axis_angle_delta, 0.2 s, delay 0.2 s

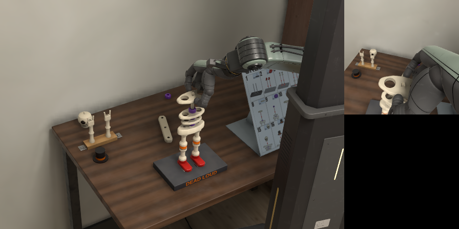R 150 303 268, -2 38 -92, 100 7 1, 27, tips 23 24 129, 22 89 131, 8 53 79, -13 51 70. Base. Camera -1129 776 1216, 76 -25 -60, -28 -96 3

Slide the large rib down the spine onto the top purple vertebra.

position: 0.0 -0.1 -3.1; gripper: 1.2; thumb: 0.0 0.3 -0.1; index: 0.1 -0.3 -0.1; middle: 0.0 0.0 0.0; ring: 0.0 -0.1 0.0
base: 0.0 0.0 0.0
